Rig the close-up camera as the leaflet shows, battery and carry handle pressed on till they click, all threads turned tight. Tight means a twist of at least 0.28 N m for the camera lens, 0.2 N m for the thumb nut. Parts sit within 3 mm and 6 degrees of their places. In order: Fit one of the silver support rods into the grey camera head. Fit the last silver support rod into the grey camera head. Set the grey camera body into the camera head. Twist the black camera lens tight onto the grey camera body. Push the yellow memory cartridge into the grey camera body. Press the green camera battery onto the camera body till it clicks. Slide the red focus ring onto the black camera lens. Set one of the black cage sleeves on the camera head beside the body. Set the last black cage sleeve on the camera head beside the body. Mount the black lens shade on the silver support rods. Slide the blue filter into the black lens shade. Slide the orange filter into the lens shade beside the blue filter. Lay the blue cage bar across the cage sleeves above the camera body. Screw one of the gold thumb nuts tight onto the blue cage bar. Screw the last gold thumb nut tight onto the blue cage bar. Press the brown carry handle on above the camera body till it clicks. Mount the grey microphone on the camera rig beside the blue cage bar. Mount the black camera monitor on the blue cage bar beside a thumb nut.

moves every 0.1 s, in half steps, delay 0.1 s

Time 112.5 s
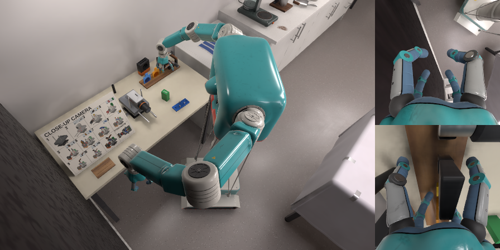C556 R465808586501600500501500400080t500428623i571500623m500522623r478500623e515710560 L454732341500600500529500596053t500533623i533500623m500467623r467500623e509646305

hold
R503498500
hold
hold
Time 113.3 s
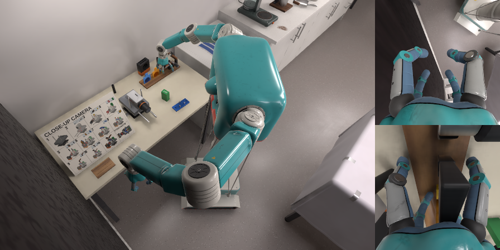C556 R465809586500600501501501400080t500428623i571500623m500522623r478500623e515710560 L455732341500600500529500596053t500533623i533500623m500467623r467500623e509646305

Rm500485497r515500497
Rm500484496r516500496
Rm500486495r514500495
Rm500483493r517500493
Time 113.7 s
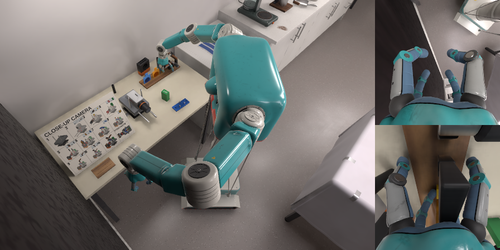C556 R465809586500600501501501400068t500428623i571500623m500510622r490500622e515710560 L455732341500600500529500596053t500533623i533500623m500467623r467500623e509646305

Rm500483491r518500491
R501500501
hold
R503500500r516500490
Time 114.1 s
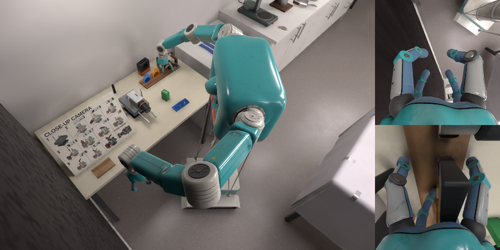C556 R464809586500600501501501400067t500428623i571500623m500508623r492500623e515710560 L455732340500600500529500596053t500533623i533500623m500467623r467500623e509646305

hold
hold
R503474500
R503448500
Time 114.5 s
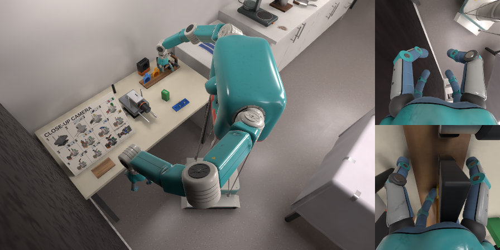C556 R464808586500600501501501400067t500428623i571500623m500508623r492500623e516709562 L455732340500600500529500596053t500533623i533500623m500467623r467500623e509646305

R500420497
R498404490
R495392482e523416542
R491392475e518418531
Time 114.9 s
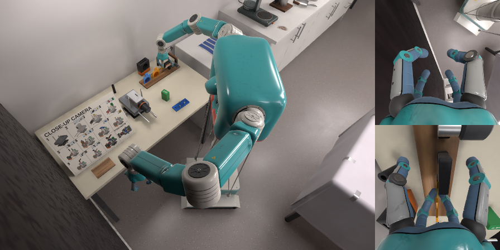C556 R464794586500600501501501400067t500428623i571500623m500508623r492500623e521697570 L455732341500600500529500596053t500533623i533500623m500467623r467500623e509646305

R487396462499494499500
R481402451499486499500
R475414440496466501500
R473426433494448503500
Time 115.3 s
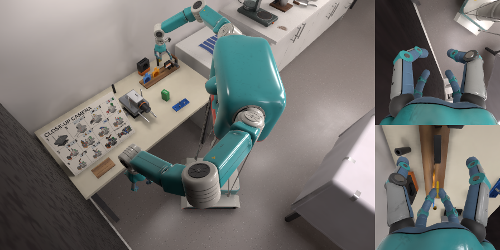C556 R461772578500600501505501400067t500428623i571500623m500508623r492500623e523682575 L455732341500600500529500596053t500533623i533500623m500467623r467500623e509646305

R472442428493436504500
R469454428492432503500
R469468428493432502500
R469476428492434500500e463504481
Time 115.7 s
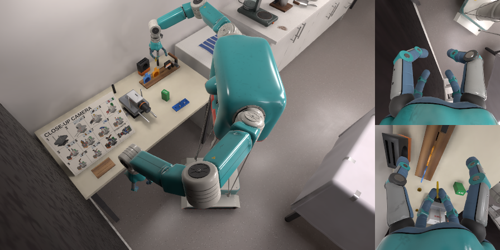C556 R455760563499600496547497412067t500428623i571500623m500508623r492500623e521678574 L455732341500600500529500596053t500533623i533500623m500467623r467500623e509646305

R469484428492434500500e459506477
R469488428492432500500
R469492426491432497500
R467494421491434497500
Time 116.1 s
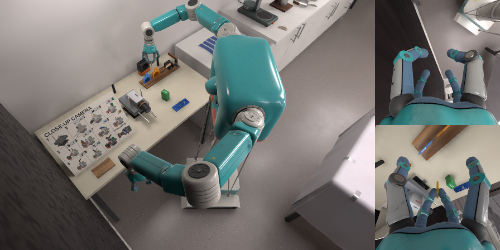C556 R448756547503599490583492445067t500428623i571500623m500508623r492500623e513679569 L455732341500600500529500596053t500533623i533500623m500467623r467500623e509646305

R462496413494436497500
R459498405494440497500
R458502402496458499500
R458506399499476499500
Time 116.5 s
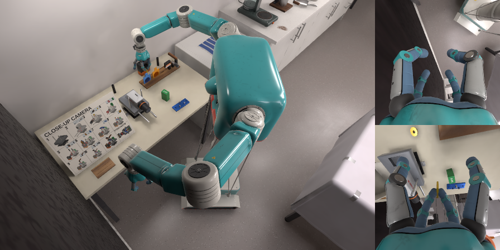C556 R438756526512599488599487494067t500428623i571500623m500508623r492500623e497686555 L454732341500600500529500596053t500533623i533500623m500467623r467500623e509646305

R458512402e445514422
R458518402e452514417
R463530412
R470540427
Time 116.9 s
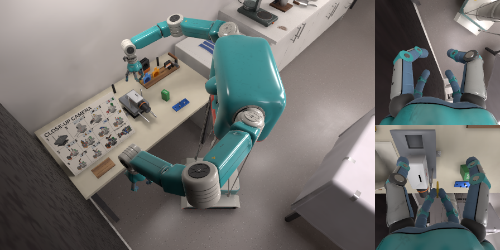C556 R429760505513598489599487501067t500428623i571500623m500508623r492500623e486690537 L454732341500600500529500596053t500533623i533500623m500467623r467500623e509646305

R482544455
R494540480
R501524496
hold
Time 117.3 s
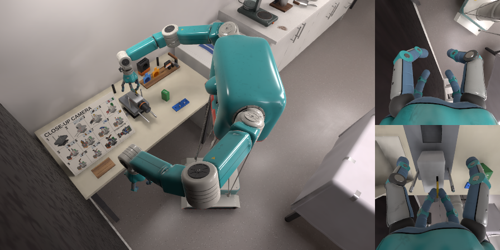C556 R426768497513598489599487501067t500428623i571500623m500508623r492500623e483694528 L454732340500600500529500596053t500533623i533500623m500467623r467500623e509646305

R500498500
hold
hold
R504500501496498499500
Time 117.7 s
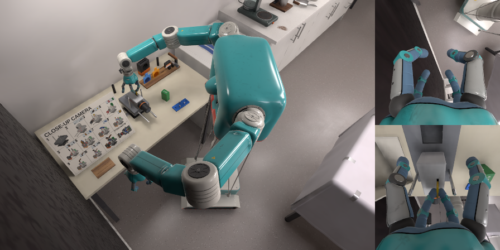C556 R426770497513599489599487500067t500428623i571500623m500508623r492500623e483695527 L454732340500600500529500596053t500533623i533500623m500467623r467500623e509646305

R504504504494498497500
R503508503494498497500
R501508501
R501506499499500499500
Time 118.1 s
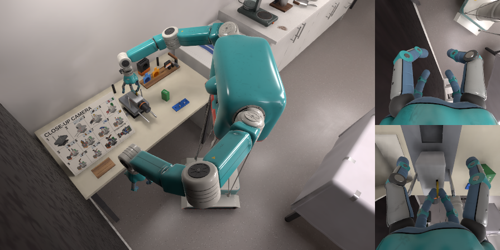C556 R426771497515598485599485502067t500428623i571500623m500508623r492500623e484696526 L454732341500600500529500596053t500533623i533500623m500467623r467500623e509646305

hold
R500498497
hold
R501498499
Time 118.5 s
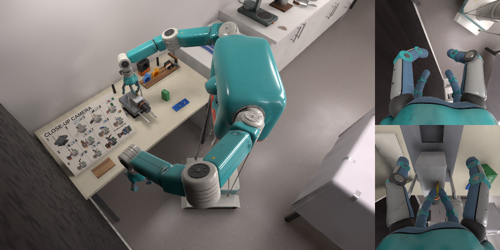C556 R426772497515598485599485502067t500428623i571500623m500508623r492500623e483697525 L454732341500600500529500596053t500533623i533500623m500467623r467500623e509646305

R501500501
hold
R503498500
hold
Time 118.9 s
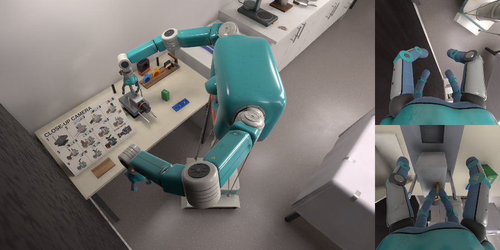C556 R426772497515598485599485502067t500428623i571500623m500508623r492500623e483697525 L454732341500600500529500596053t500533623i533500623m500467623r467500623e509646305

hold
R500496503501500501500
R500496503503500503500
R501498501509500508500
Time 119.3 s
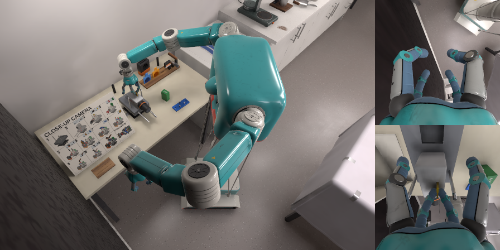C556 R425772497515598486599485502067t500428623i571500623m500508623r492500623e483697525 L454732341500600500529500596053t500533623i533500623m500467623r467500623e509646305

R504498499514500514500
R507498496516500518500
R507498496516500518500
R506502497514500514500
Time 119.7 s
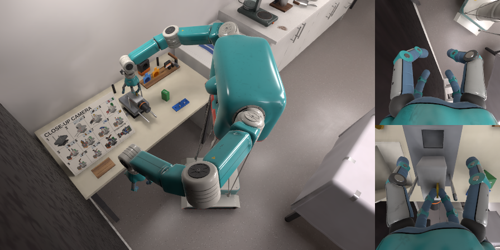C556 R426773497504600495600496501067t500428623i571500623m500508623r492500623e484696530 L455732341500600500529500596053t500533623i533500623m500467623r467500623e509646305

R503502497510500510500
R504500499506500506500
hold
hold
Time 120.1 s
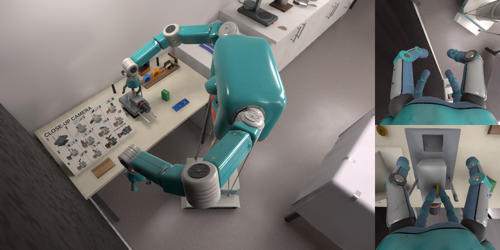C556 R426773496498600502600502501067t500428623i571500623m500508623r492500623e485695532 L454732340500600500529500596053t500533623i533500623m500467623r467500623e509646305

hold
R501500499501500501500
R501504499
R503508500504500501500
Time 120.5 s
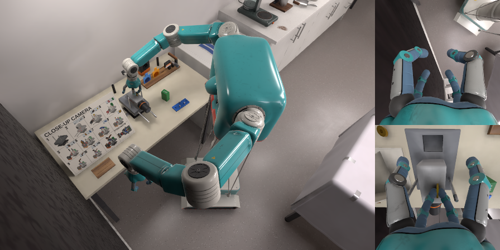C556 R426774496497600503600503501067t500428623i571500623m500508623r492500623e485695531 L454732341500600500529500596053t500533623i533500623m500467623r467500623e509646305

R503506500504500501500
R503502500
hold
hold
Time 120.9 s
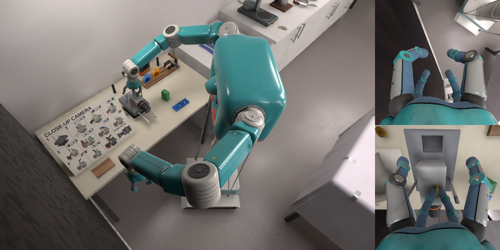C556 R426775496497600504600503501066t500428623i571500623m500508623r492500623e485695531 L455732340500600500529500596053t500533623i533500623m500467623r467500623e509646305

Rm500511500r489500500
hold
Rm500511499r489500499
Rm500511498r489500498
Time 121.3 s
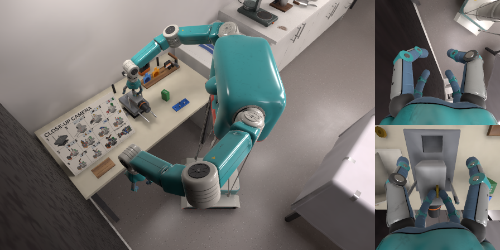C556 R426775496497600504600503501073t500428623i571500623m500515622r486500622e485695531 L454732341500600500529500596053t500533623i533500623m500467623r467500623e509646305

Rm500512499r488500499
Rm500507501r492500501
Rm500500503r500500503
Rm500494503r507500503
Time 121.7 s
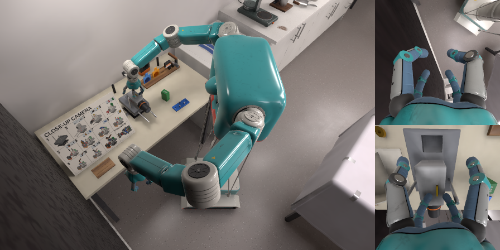C556 R426775496497600504600503501083t500428623i571500623m500525621r475500621e485696531 L454732341500600500529500596053t500533623i533500623m500467623r467500623e509646305

Rm500489502r511500502
Rm500489501r511500501
Rm500489500r511500500
Rm500495500r505500500
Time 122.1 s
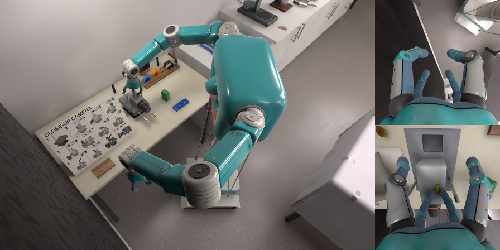C556 R426775496497600504600503501073t500428623i571500623m500515624r486500624e485695531 L455732340500600500529500596053t500533623i533500623m500467623r467500623e509646305

R501498501t500506500i496500500m500514501r486500501e497494500
R501478501t500520500i488500500m500529500r471500500e497484506
R506454500t500520500m500527500e499470518
R520442505501506501500t500518499i490500499e505462535
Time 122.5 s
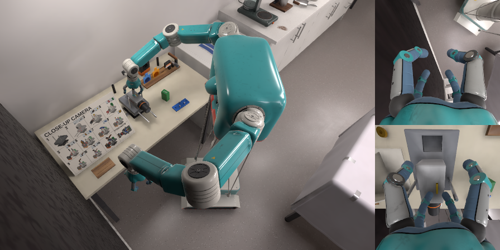C556 R426770496497600504600503501074t500445624i561500624m500532624r468500624e484692533 L454732341500600500529500596053t500533623i533500623m500467623r467500623e509646305

R543448516503514500500t500514499i489500499e515466551
R569470533503522497500t500510500i489500500e531480566
R590500545503530497500t500505500i488500500e541490573
R599522550504538496500t500501500e547500570
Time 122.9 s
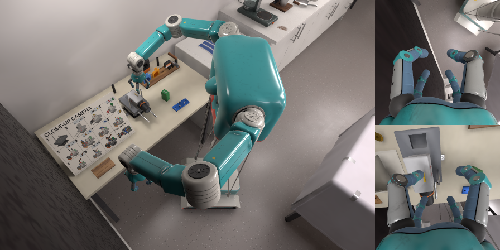C556 R439765502498600507599503486067t500459623i549500623m500540623r461500623e490687546 L454732341500600500529500596053t500533623i533500623m500467623r467500623e509646305

R597530549504542496500t500507499i491500500m500490498r510500498
R594538549504542496500t500501500i497500500m500500499r500500499
R590544548504540496500i496500500m500502500r498500500
R583556546504536496500
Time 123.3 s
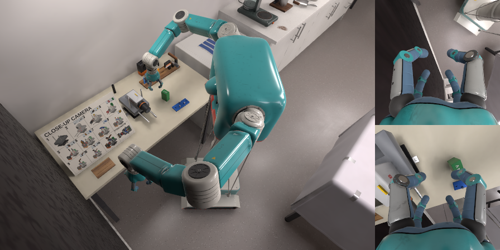C556 R457772512503600509592501460061t500462623i542500623m500536622r464500622e498688556 L454732340500600500529500596053t500533623i533500623m500467623r467500623e509646305

R572562541504530496500
R549564527503520497500
R523556514501510499500
R507534507
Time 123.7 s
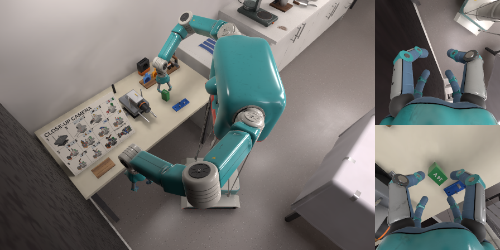C556 R470785519507599511583500444066t500460623i540500623m500539623r461500623e506693561 L455732341500600500529500596053t500533623i533500623m500467623r467500623e509646305

R501510501
hold
hold
hold
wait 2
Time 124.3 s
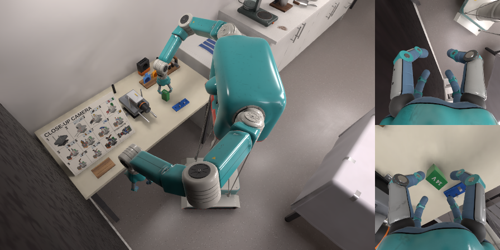C556 R470788520507599511582500443066t500460623i540500623m500539623r461500623e506696561 L455732341500600500529500596053t500533623i533500623m500467623r467500623e509646305

R500496500
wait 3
R503514500499504501500
R503528503499506501500
R504534504
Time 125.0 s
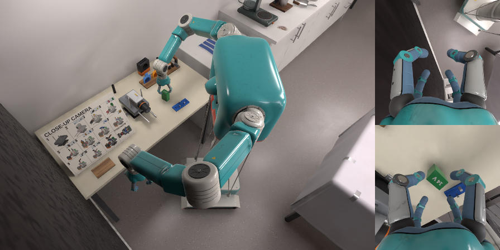C556 R470789520507599511582500442066t500460623i540500623m500539623r461500623e506697561 L455732340500600500529500596053t500533623i533500623m500467623r467500623e509646305

R504530504500502500500
R506528503
R504526501
R501516501
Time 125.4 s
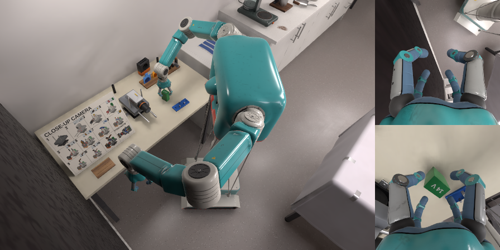C556 R471796520507599510580500441066t500460623i540500623m500539623r461500623e507701559 L454732341500600500529500596053t500533623i533500623m500467623r467500623e509646305

hold
hold
hold
Rt500505500i495500500m500495500r505500500
hold
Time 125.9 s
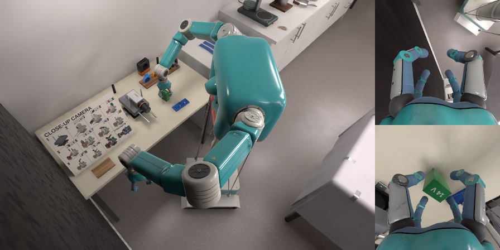C556 R471799521507599510581500441066t500460623i540500623m500539623r461500623e507702558 L455732341500600500529500596053t500533623i533500623m500467623r467500623e509646305

Rt500505500i495500500m500495500r505500500
Rt500505500i495500500m500495500r505500500
Rt500506500i495500500m500495500r505500500
Rt500506500i495500500m500495500r505500500
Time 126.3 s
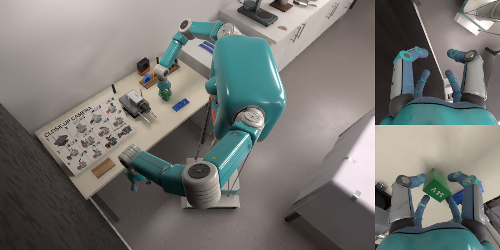C556 R471799521507599510581500441051t500468623i533500623m500532623r468500623e507702558 L455732341500600500529500596053t500533623i533500623m500467623r467500623e509646305

Rt500506500i495500500m500495500r505500500
Rt500506500i495500500m500495500r505500500
Rt500500499i495500500m500495500r505500500
Rt500499499i495500500m500501500r505500500
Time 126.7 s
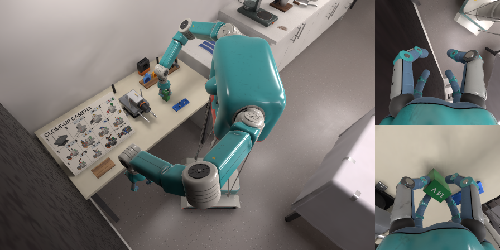C556 R471799521507599510581500441043t500473624i528500623m500529623r473500623e507702558 L454732341500600500529500596053t500533623i533500623m500467623r467500623e509646305

Ri495500500m500500499r505500500
Ri495500500r505500500
Ri495500500r505500500
Ri495500500r501500500
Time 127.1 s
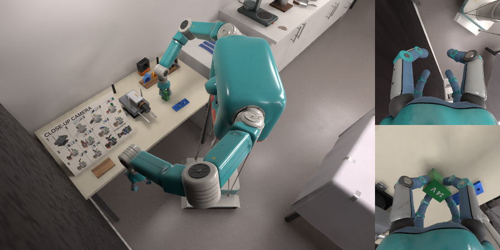C556 R471799521507599510581500441045t500471623i522500623m500529623r478500623e507702558 L454732341500600500529500596053t500533623i533500623m500467623r467500623e509646305

Ri497500500m500501501
Rt500517493i477500487m500477490r524500487
Rt500530484i462500471m500461476r540500470
Rt500531482i461500467m500460472r541500466
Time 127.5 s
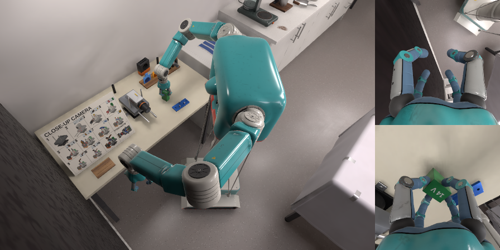C556 R471799521507599510581500441040t500473622i519500623m500527622r479500623e507702558 L455732341500600500529500596053t500533623i533500623m500467623r467500623e509646305

Ri462500468m500461473r540500467
Rt500529483i462500469m500461474
hold
hold
R503468500
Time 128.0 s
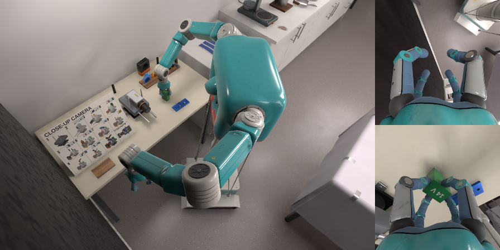C556 R471799521507599510581500441039t500474622i519500622m500526622r480500622e507702558 L455732341500600500529500596053t500533623i533500623m500467623r467500623e509646305

R503438500
R500410500
R501394499t500531481i460500466m500459471r542500464
R501388499t500534478i458500460m500456465r544500458
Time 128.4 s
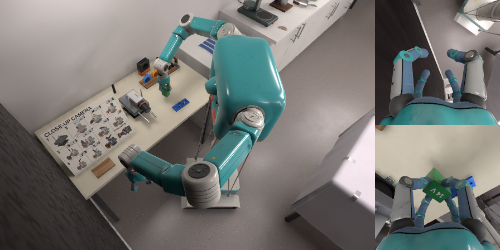C556 R471782521507599510580501441039t500474622i519500622m500526622r480500622e508693563 L454732341500600500529500596053t500533623i533500623m500467623r467500623e509646305

R503388500t500537473i455500453m500453458r546500451
R503388500t500538471i455500450m500452456r547500448e507432518
R503388500
R503388500
